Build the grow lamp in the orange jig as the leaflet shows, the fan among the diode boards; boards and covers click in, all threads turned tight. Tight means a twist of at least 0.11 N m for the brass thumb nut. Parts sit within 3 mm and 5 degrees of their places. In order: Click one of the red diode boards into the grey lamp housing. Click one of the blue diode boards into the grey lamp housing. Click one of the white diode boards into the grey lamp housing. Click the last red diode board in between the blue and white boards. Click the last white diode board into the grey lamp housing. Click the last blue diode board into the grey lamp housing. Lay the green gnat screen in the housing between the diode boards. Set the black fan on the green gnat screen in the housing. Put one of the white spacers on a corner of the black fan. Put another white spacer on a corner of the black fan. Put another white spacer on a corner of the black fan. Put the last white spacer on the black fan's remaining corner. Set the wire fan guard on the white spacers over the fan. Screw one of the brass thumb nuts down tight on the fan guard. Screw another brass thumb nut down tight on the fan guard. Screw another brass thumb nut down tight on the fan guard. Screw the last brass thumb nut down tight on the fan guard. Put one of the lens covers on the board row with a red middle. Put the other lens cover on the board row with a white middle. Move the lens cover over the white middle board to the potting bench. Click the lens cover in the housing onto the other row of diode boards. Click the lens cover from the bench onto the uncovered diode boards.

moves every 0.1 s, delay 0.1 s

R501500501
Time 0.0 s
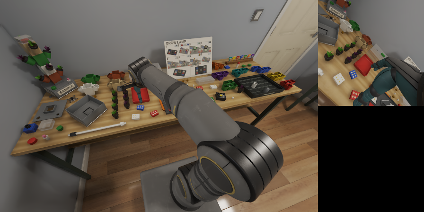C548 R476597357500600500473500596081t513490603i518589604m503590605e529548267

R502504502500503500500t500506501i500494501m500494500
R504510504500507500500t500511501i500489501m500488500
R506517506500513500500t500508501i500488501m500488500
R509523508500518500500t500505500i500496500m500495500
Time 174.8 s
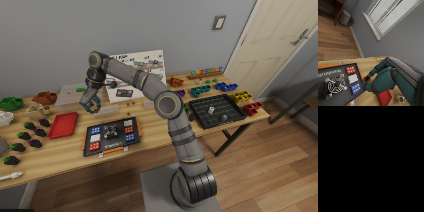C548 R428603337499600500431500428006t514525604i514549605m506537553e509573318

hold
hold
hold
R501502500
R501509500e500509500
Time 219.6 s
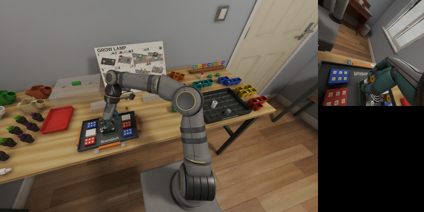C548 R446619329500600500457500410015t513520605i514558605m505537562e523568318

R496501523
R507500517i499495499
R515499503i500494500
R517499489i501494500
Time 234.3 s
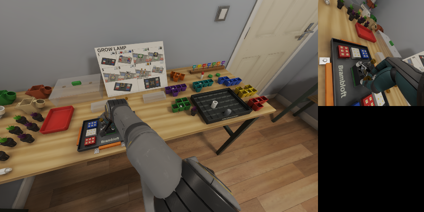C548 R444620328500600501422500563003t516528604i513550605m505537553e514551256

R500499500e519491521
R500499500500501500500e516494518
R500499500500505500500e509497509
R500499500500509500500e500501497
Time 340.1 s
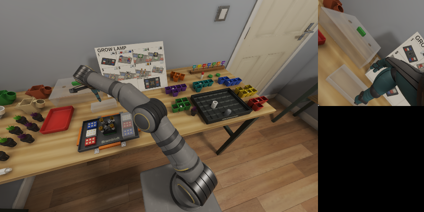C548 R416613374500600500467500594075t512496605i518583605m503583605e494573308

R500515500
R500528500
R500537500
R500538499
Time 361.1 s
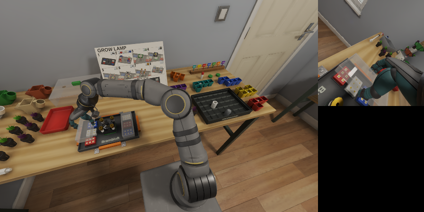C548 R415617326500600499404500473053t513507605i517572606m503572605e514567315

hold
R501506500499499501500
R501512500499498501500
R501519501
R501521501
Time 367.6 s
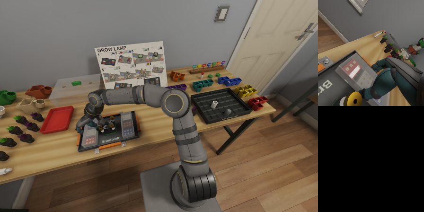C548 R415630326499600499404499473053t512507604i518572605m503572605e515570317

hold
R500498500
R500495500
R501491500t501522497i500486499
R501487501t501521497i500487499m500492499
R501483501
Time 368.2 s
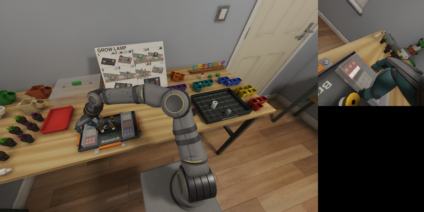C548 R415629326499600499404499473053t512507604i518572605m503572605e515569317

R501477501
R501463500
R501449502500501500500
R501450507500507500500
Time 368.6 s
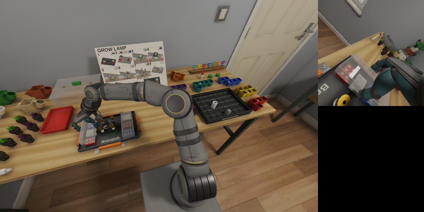C548 R415618326499600499404499473053t512507604i518572605m503572605e515566314

R501461514500514500500
R502478520500519500500
R501490523500521501500
R501497524500522501500
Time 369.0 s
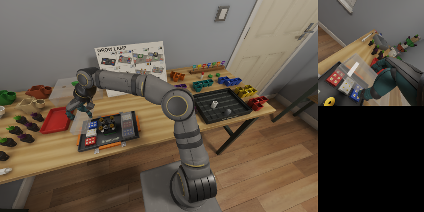C548 R415605331499600499401499490053t512507604i518572605m503572605e515563309

R501499524500523500500
R502500524500523500500
R502500525500523500500
R502500524500522500500
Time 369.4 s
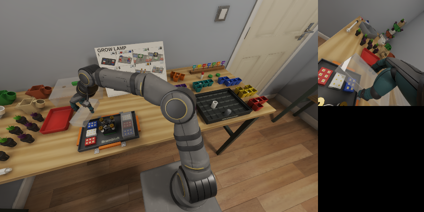C548 R415605340499600499402499519053t512507604i518572605m503572605e514561306

R501499524500522500500
R501499524500522501500
R501499524500523501500
R501499524500523500500
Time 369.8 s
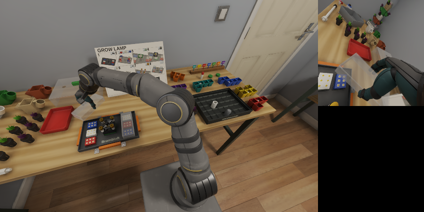C548 R416605349498600499411499546053t512507604i518572605m503572605e511560304

R501499524500523500500
R501499524501522500500
R502499524501522500500t500520498m501493499
R502500523500522500500
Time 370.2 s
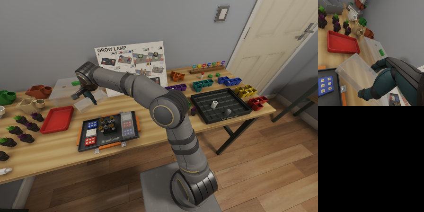C548 R416605358498600500428499569053t512507604i518572605m503572605e506562303

R501500524500523501500
R501500524500523501500
R501502524501522500500
R501513523500522500500
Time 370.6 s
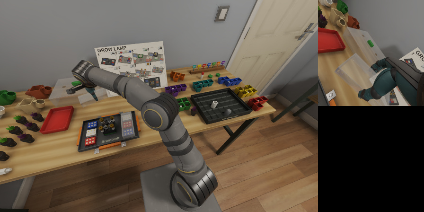C548 R416605365497600500448499585053t511506604i518572605m504572605e501565304

R501527521500520500500
R501543515500514500500
R501551509501508500500t502521498i499488499e496509507
R501548503
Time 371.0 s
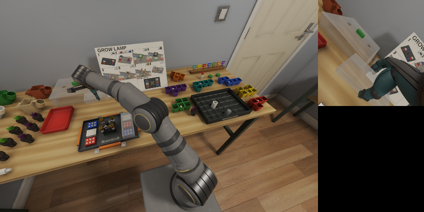C548 R416616373497600501471499596053t511506604i518572605m504572605e494572307

R501539501
R501526500
R501517500
R501509500
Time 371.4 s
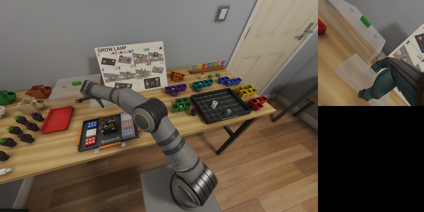C548 R416630374497600501473498596053t511507605i518572605m504572605e494574308

R501503500
hold
Rt503521498
hold
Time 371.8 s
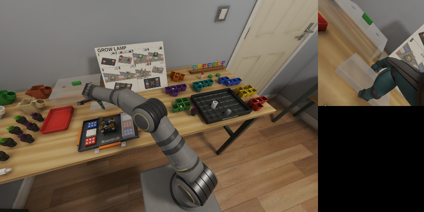C548 R416632374497600501473498596053t511507605i518572605m504572605e494574308

hold
hold
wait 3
R501500500
R502501500499500500500
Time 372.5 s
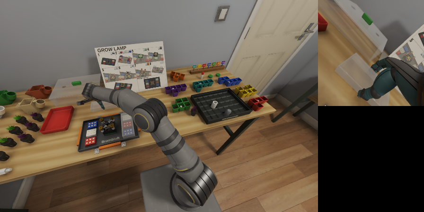C548 R416632373497600501473498596053t513507605i518572605m504572605e494574308

hold
hold
hold
R501500500t501516499i499490500m500494500
Rt500505500i500497500m500498500
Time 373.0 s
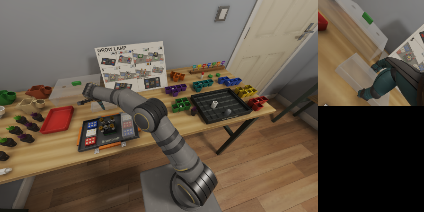C548 R416632373498600501473499596053t513507605i518572605m504572605e494574308

Rt500499500i500501500m500501500
Rt500499500i500501500m500501500
R501498501t500498500i500502500m500502500
R501496501t500498500i500502500m500503500
R501485500t500494500i500506500m500506500
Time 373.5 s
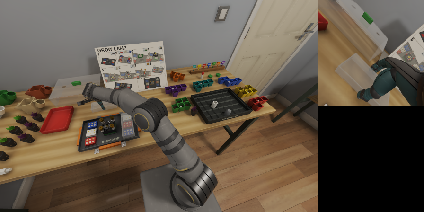C548 R416632373498600501473499596058t513504605i518574606m504574605e494574308

R501471500500501500500t500495500m500505500
R503455498500503500500
R507447495500506500500
R512452490500512500500
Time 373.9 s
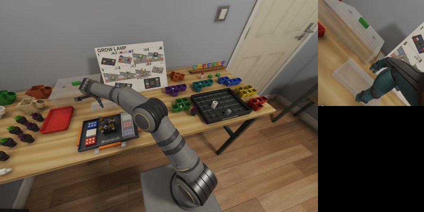C548 R417621373498600501475499597068t512499605i518579606m504579605e494572306

R517466486500517500500
R520481485500521499500
R521492484500522499500
R521498484500522499500
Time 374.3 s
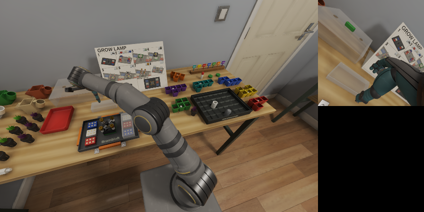C548 R423609368498600501496499600068t512499605i518580606m504579605e495567301

R521500483500522500500
R521499483499521500500
R521499484499521499500
R521499484499521499500
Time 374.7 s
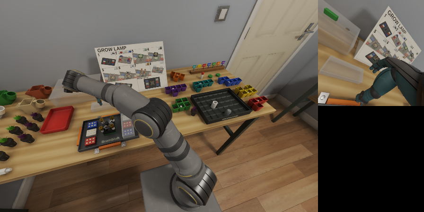C548 R429609363498600502520499598068t512499605i518580606m504579605e496564298

R521500484500522499500
R521500484500522500500
R520500484500522500500
R521499484499522500500
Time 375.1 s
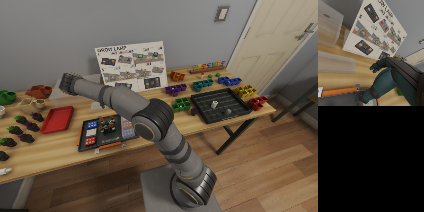C548 R437609356499600502549499587068t512499605i518580606m504579605e497562294

R521499484499521499500
R521499483499521499500
R521500484499521499500
R521500484499522500500
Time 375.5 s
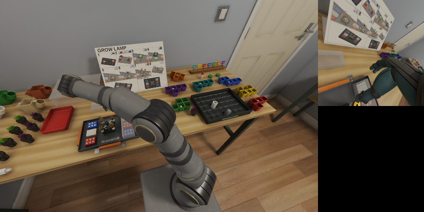C548 R444609350500600501569499573068t512499605i518580606m504579605e498561293

R521500484499522500500
R520499484500522500500
R520502484500521500500
R520512485499520500500
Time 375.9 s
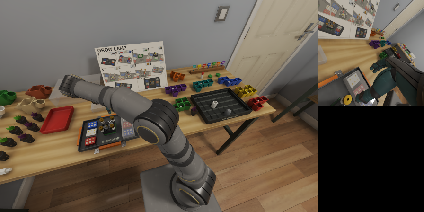C548 R452609344500600501588500548068t512499605i518580606m504579605e500559291

R519523486499519500500
R513532490499514500500
R508532495
R504522498
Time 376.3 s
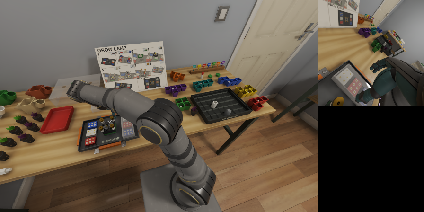C548 R458618339500600500596500528068t512499605i518580606m504579605e501558291

hold
R500501500500500500500
R500499501
hold
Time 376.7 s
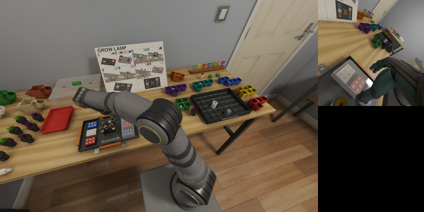C548 R458622338500600500596500528068t512499605i518580606m504579605e501558291

R501501501
R501510500
R502519500499501500500
R502523500
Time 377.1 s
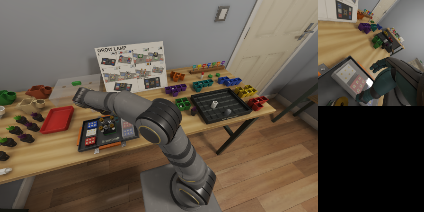C548 R458624338500600500596500527068t512499605i518580606m504579605e500559292

R501519501e498504506
R501511501e500502505
hold
R501500500
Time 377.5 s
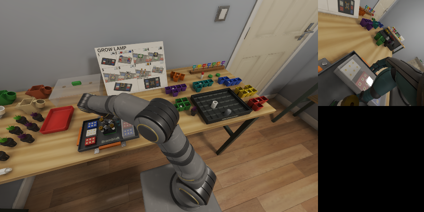C548 R458630338500600500596500527068t512499605i518580606m504579605e499560293

hold
hold
R500500500t500505500i500495500m500494500
R500500500501500500500t500510500i500490500m500489500
Rt500511500i500489500m500488500
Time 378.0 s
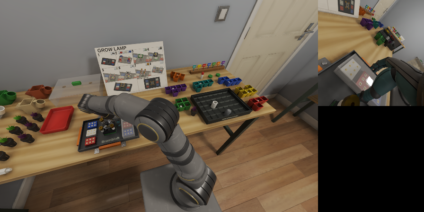C548 R458630338500600500596500527060t513502605i518575606m504575605e499560293

Rt500510500i500489500m500488500
Rt500502500i499500500m500499500
Rt501510500i500496500m500498499
Rt501519499i500492500m500496499
Rt501521498i500489499m500494499
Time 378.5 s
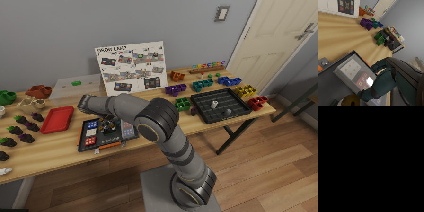C548 R458630338500600500596500527054t513505605i518572606m504572605e499560293

R501498500t501520498i500488499m500492499
R501496500i499487499
R501491501
R501487501
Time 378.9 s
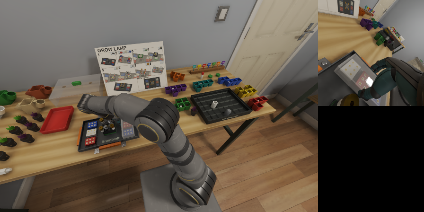C548 R458629338500600500596500527053t513506605i517571606m504572605e500560293

R501483501
R501478500
R501463500
R500450500500499500500
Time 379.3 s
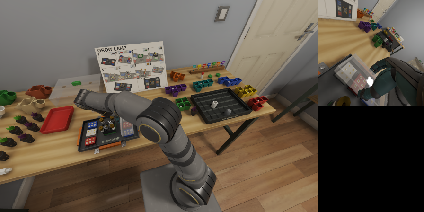C548 R458621338500600500596500527053t513506605i517571606m503572605e501558292

R498450500500493500500
R495460499500487500500
R492477498500482500500
R491490498500479500500
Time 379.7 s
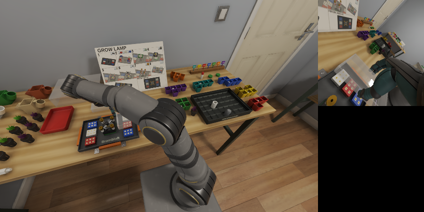C548 R457606338500600500593500536053t513506605i517571606m503572605e503557290

R490498498500478500500
R490499498500478500500
R490499497500478500500
R490499497500478500500
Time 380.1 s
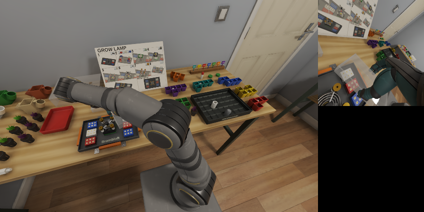C548 R453605337500600500580500560053t513506605i517571606m503572605e505555287

R490500497500478501500t500519498
R490500497500478501500
R490499497500478500500
R490499498500478500500
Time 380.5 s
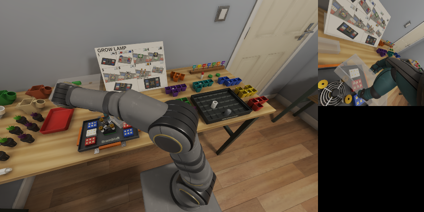C548 R448605335500600501557500582053t513506605i517571606m503572605e509553284

R490500498500478500500
R491499498500478501500
R491499498500478501500
R491499498500478500500
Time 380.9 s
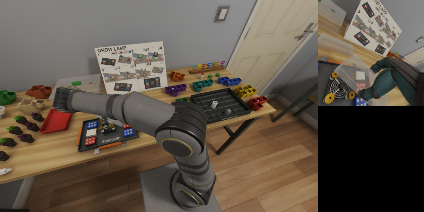C548 R444605334499600500531500595053t512506605i517571606m503572605e513551281

R490500498500478500500
R490499497500478500500
R490499497500478501500
R490499497500478500500
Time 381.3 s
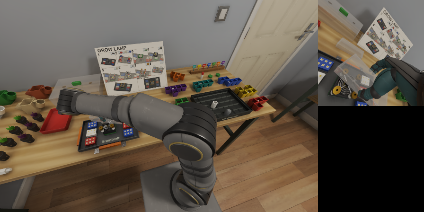C548 R441605333500600500503500600053t512506605i517571606m503572605e516550279

R490499498500478500500
R490499498500478500500
R490499498500478501500
R490500498500478501500
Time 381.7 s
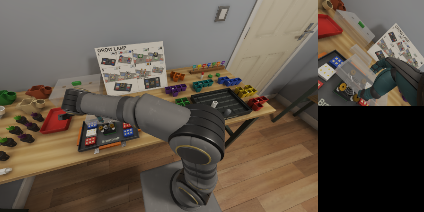C548 R436605332500600500475500597053t512506605i517571606m503572605e518549278

R490499498500478501500
R490499498500478500500
R490499498500478500500
R491499498500478500500
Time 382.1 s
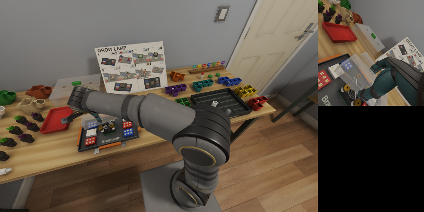C548 R432605331499600500449499586053t512506605i517571606m503572605e520549277

R491499497499478500500
R490499497500478500500
R490500498500478500500
R490500498500478500500
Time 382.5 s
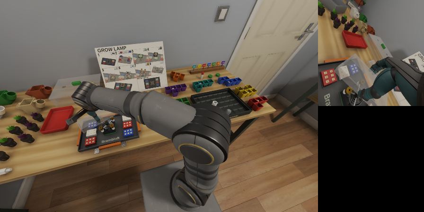C548 R429605330500600500427500569053t512506605i517571606m503572605e519549278

R490499498500478501500t499519498i501488499
R490499497500477501500
R490499498500477500500
R490500498500478500500
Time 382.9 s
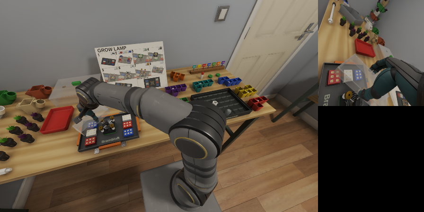C548 R425605329499600500411499545053t511506605i519571606m504572605e518550281

R490500498500478500500
R490500498500478500500t502520498i499488499
R490499498500478500500
R490499497500478500500
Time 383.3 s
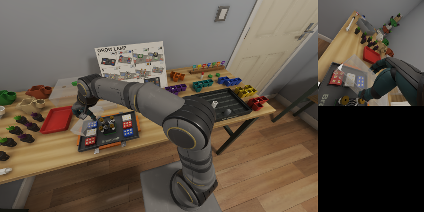C548 R421605328500600500402500519053t511506605i518571606m504572605e515551287

R490499497500478501500
R491499498499479501500
R494499499499485500500
R498499500500493500500
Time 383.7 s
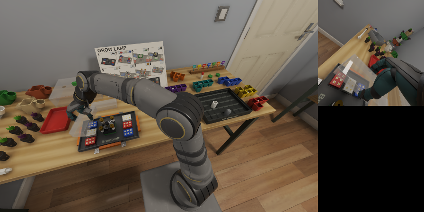C548 R417605327499600499400499494053t511506605i518571606m504572605e511554293

Rt503520498
hold
R501500501
hold
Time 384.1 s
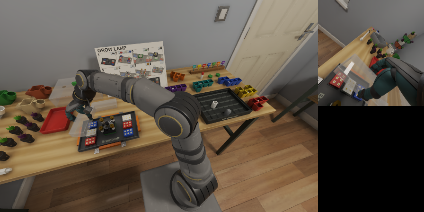C548 R417605326499600500400499492053t513506605i518571606m504572605e511555293

hold
hold
R501500501
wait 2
R497502499500492500500
R493507498500485500500
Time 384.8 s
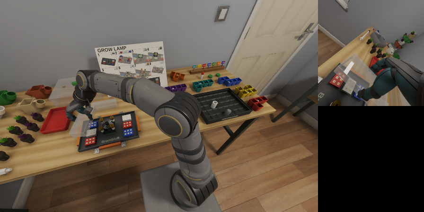C548 R417605327499600500401499490053t513506605i518571606m504571605e511555294

R492524499500484499500
R495540500500488500500
R498544500
R500537500
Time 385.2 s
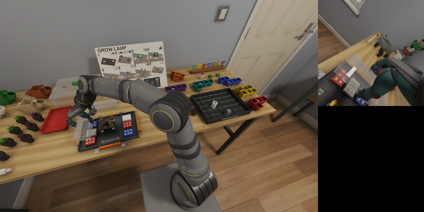C548 R414617326500600500404500473053t513506605i518571606m504571605e507559300

R501527500
R501520500
R501514500
R501511500
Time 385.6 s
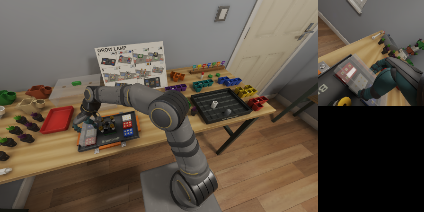C548 R414626326500600500404500473053t513506605i518571606m504571605e507560302

R501508500
R501505500
hold
R500500501
